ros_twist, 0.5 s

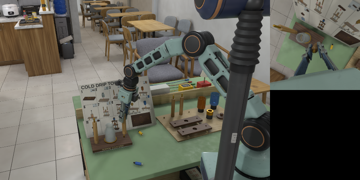R 431 501 150, 11 22 -97, 90 -44 0, 21. Base. Camera -659 359 805, 91 6 -41, 6 -100 -2

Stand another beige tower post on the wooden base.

twist: {linear: {x: -0.001, y: 0.004, z: -0.014}, angular: {x: 0.00, y: 0.00, z: 0.00}}
gripper: {position: 0.012}
cmd_vel: {linear: {x: 0.000, y: 0.000}, angular: {z: 0.000}}
